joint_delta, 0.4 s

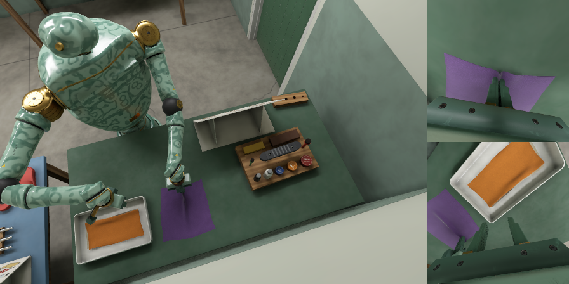R joints 92 61 -94 110 118 -101 -43, 441 -303 986, -1 1 -100, -83 -55 0, 44. L joints 57 -14 -54 40 56 -87 38, 548 -70 815, 17 -11 -98, 54 84 0, 2. Torso joints 361. Base. Camera 833 -129 2000, -28 27 -92, 71 71 0

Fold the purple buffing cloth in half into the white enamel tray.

L458542502612509434553498 B500500500
